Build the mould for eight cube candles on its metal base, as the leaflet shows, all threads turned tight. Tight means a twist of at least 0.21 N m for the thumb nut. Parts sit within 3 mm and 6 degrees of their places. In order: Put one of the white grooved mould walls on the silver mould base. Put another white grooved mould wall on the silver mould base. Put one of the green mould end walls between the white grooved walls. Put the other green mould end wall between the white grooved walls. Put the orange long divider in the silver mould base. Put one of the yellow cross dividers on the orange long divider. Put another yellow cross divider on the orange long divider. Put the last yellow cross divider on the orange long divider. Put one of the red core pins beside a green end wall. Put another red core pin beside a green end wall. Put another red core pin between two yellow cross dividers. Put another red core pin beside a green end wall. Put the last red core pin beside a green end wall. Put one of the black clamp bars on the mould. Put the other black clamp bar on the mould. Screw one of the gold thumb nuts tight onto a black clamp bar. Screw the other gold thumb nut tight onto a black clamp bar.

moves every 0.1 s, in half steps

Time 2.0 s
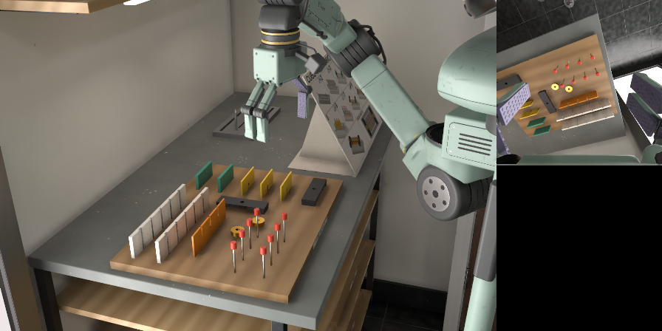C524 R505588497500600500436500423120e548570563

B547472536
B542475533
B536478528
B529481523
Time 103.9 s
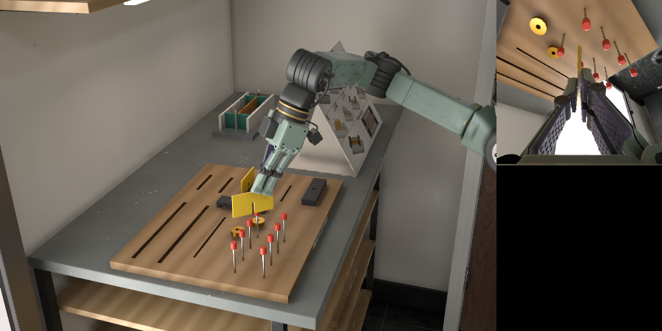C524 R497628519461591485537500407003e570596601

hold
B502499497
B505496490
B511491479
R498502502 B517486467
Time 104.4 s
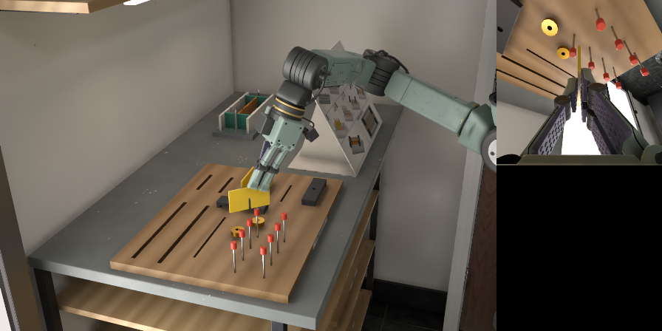C524 R495628526460591486534501406003e570596606

B522482456
B526479448
B530475440
B532472435
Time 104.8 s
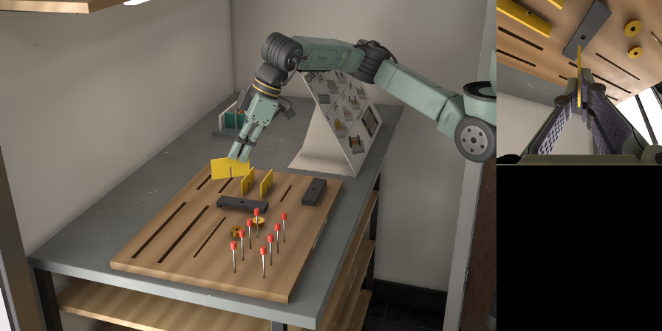C524 R485628561459591491522501402003e571596635

B534470430
B536468425
B536468425
B536468426
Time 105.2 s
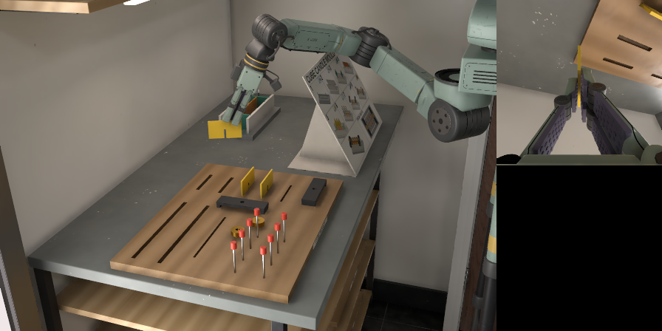C524 R481628629458591501497500400003e580597675

B535469428
B533471431
B531473437
B528476444
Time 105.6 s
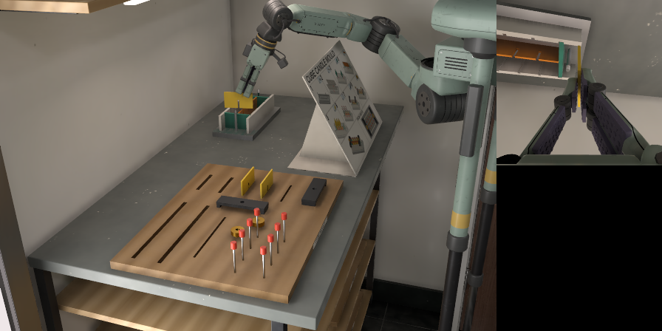C524 R489628680459591509479500402003e597597711

B523481454
B518485462
B514489472
B508493484
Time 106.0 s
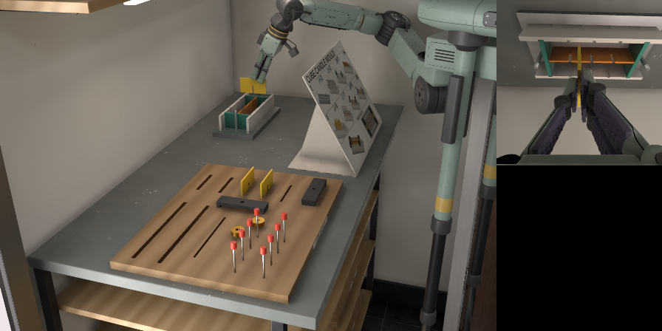C524 R500628715460591514466500406003e610597729

hold
hold
hold
hold
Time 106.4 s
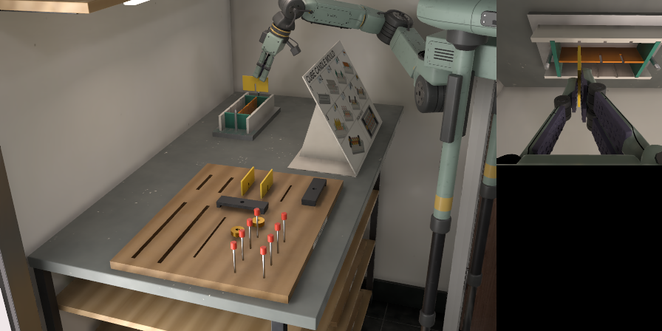C524 R502628719461591516464500407003e611596730

hold
hold
hold
R494516502
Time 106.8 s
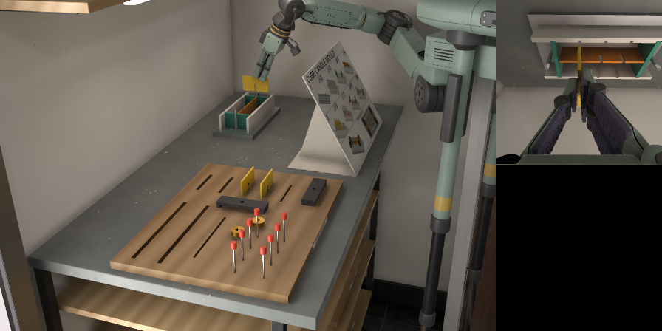C524 R502628720461591515464500407003e611596730

R488530505
R485532505
R487524503501500502500
hold
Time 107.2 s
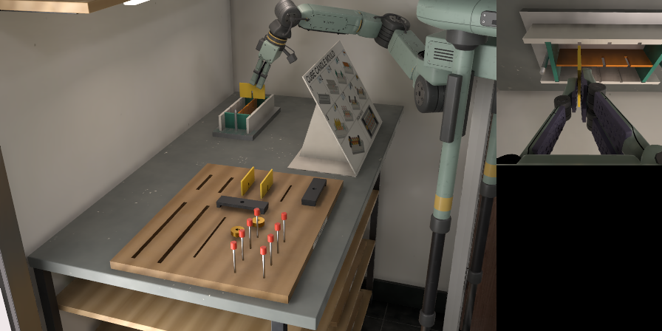C524 R500634720461591516464501407003e610599731

R500504500
hold
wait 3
R500498500
R499498498
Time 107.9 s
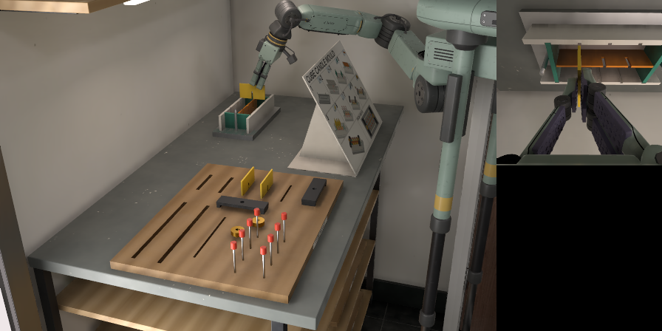C524 R500634720460590516464501407003e610599731

hold
hold
hold
Re505484496
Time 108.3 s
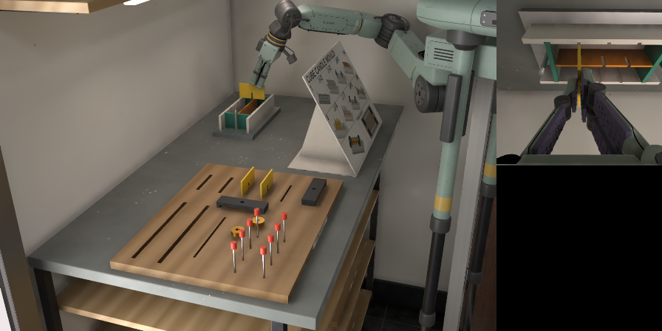C524 R499634720460590516464501407003e609599731

Re509462489
Re513448484
Re511444480
Re510444478
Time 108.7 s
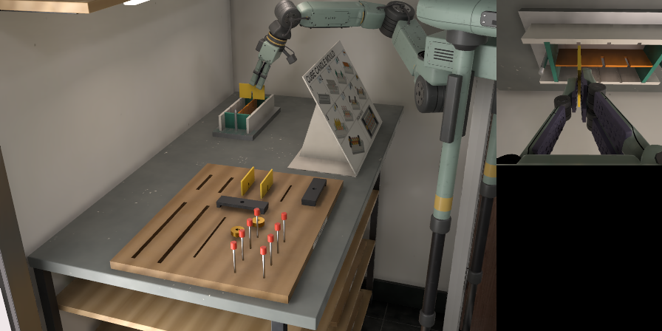C524 R499634720461591516464501407003e612589727

Re507460483
hold
hold
hold
hold
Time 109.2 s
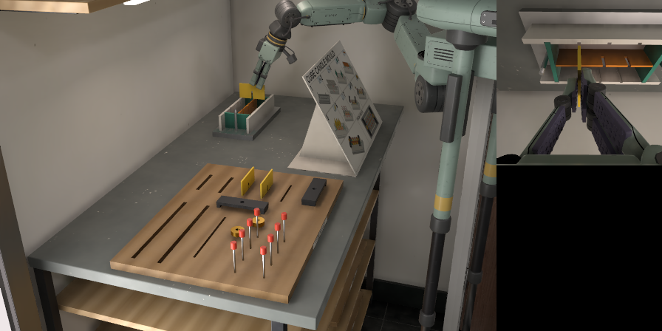C524 R500634720461590516464501407003e613584725

R500502500
R501504502500498500500e501514507
R501506502e502524511
R501510502e499526511
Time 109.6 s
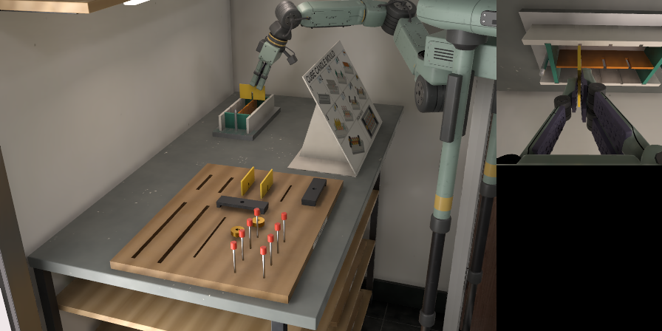C524 R500635721460590515465501406003e613587727

R500510500e498524510
R499510498e498524510
R500512500e498526510
R498512501e499524508
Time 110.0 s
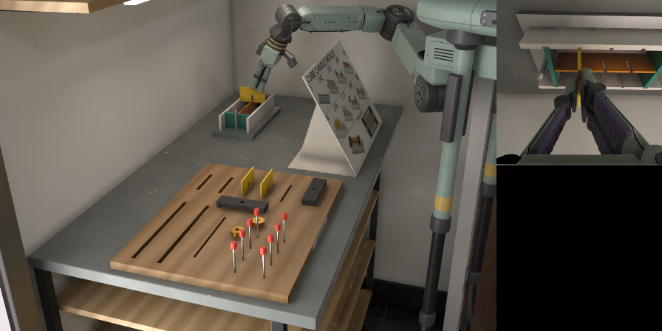C524 R500637720460590516465501406003e612592729

R500512500e501520507
R500510500
R500510500
R500512500
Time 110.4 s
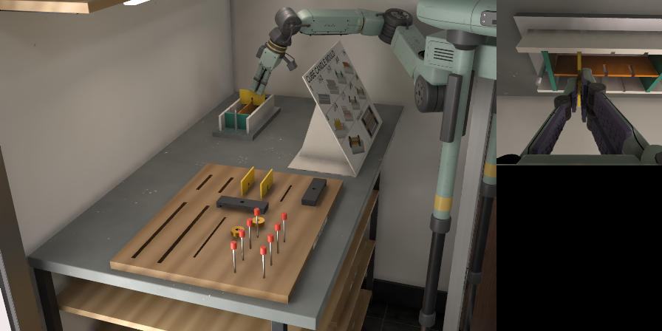C524 R500640720460591515465501406003e612595730

R500512500
R500510500
R500510500
R500512500498500501500
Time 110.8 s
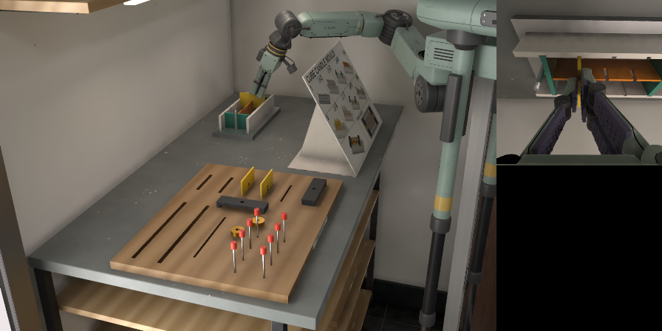C524 R500643720460590515465501406003e612596730

R500512500
R500512500
R500512500
R500512500
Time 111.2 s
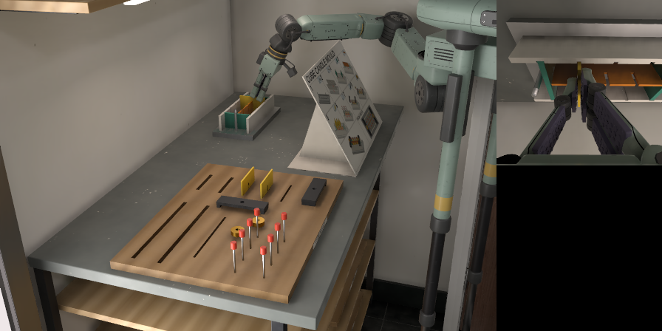C524 R500645720460590515465500406003e612598731

R500510500
R500510500
R500510500
R500512500
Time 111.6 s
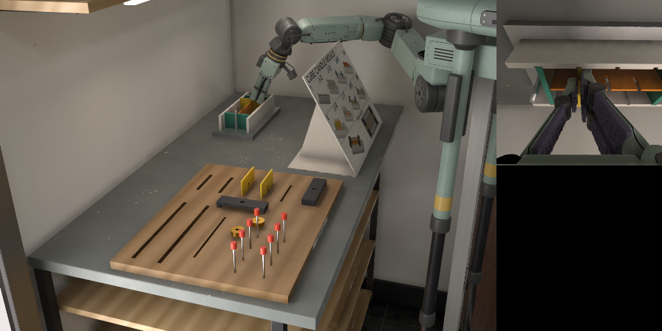C524 R500647720460590515465500406003e612599731

R500510500
hold
hold
R502500499500500500510
R500500500500500500506
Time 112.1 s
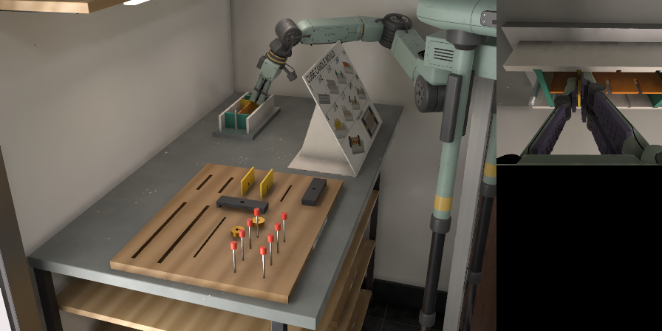C524 R500648720460590515465500406003e612599731

R500500500
hold
hold
hold
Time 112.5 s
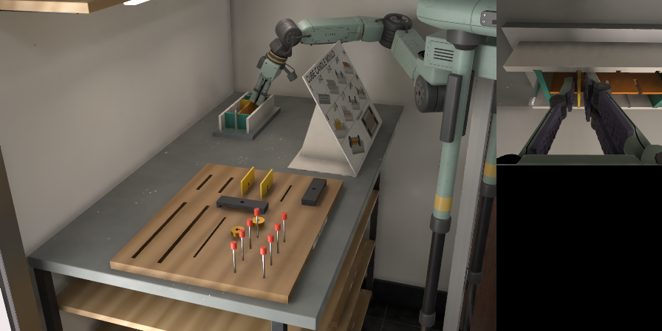C524 R500649720460590515465500406012e612599731

hold
hold
R500480500
R500460500
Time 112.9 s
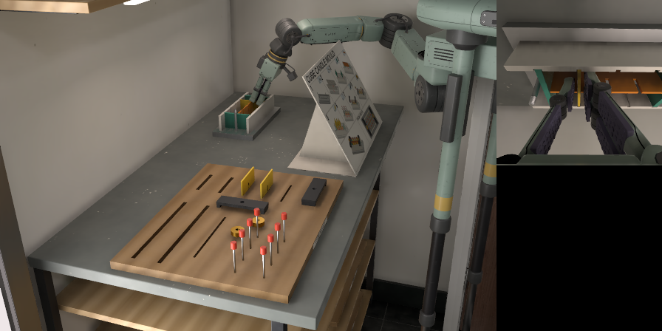C524 R500648720460590515465500406012e612599731

R500456500
R500466500
R498482501
R500494500
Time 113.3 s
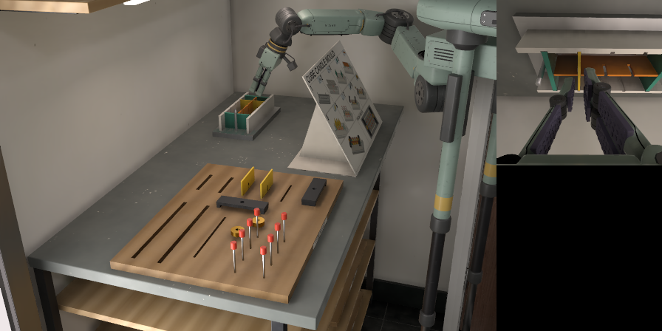C524 R500640720460590515465500406012e612595730

hold
hold
hold
Re505472490
Re506444479
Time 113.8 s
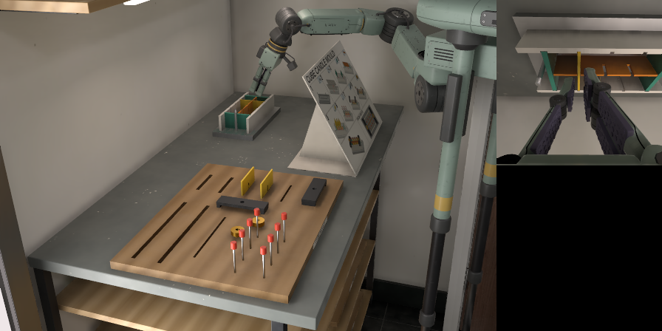C524 R500640720460590515465500406012e612593729

Re506436474
Re504436470
Re502438469
Re501444467
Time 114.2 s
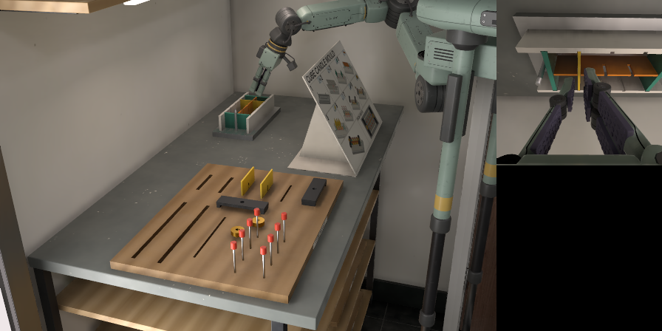C524 R500640720460590515465500406012e614579723

Re500462476
hold
hold
hold
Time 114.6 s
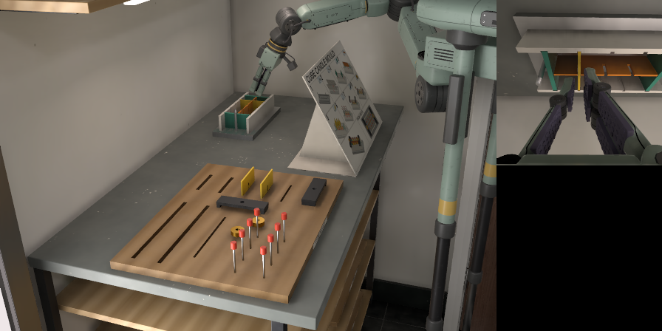C524 R500640720460590515465500406012e614574720

B498502503
B492507512
B483514526
B474521539
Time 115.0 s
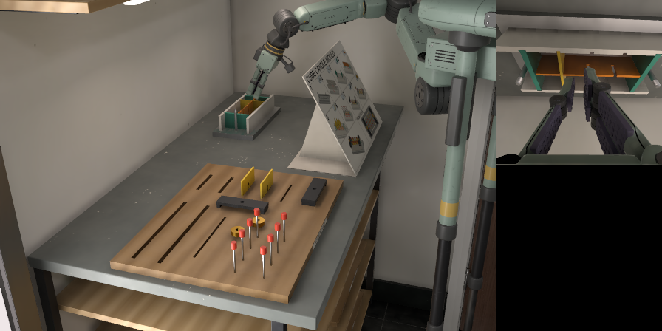C524 R496640710459590513468499405012e610574713

B467526550
B461531560
B457534566
B453536570
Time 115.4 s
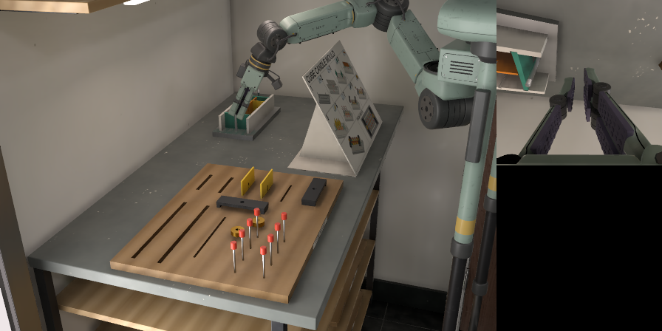C524 R484640667458590507483500402012e594574682

B452536571
B455535568
B458532564
B462529558
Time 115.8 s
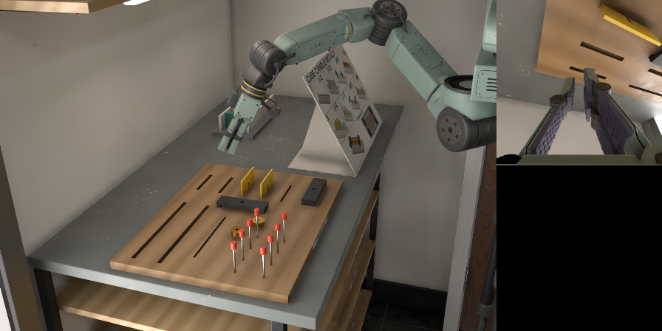C524 R478640595457590497506500400012e583574641

B468525549
B476520538
B484513525
B493506512
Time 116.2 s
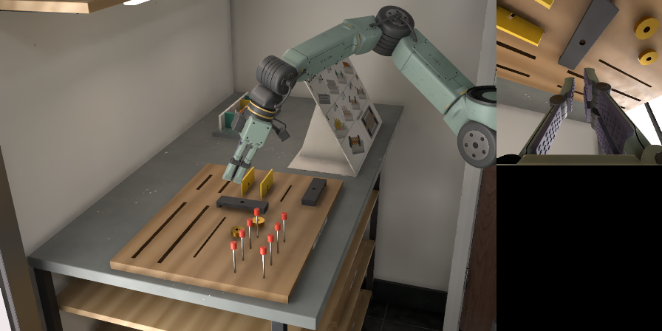C524 R482640558458590493518500402012e580574617

hold
hold
hold
hold
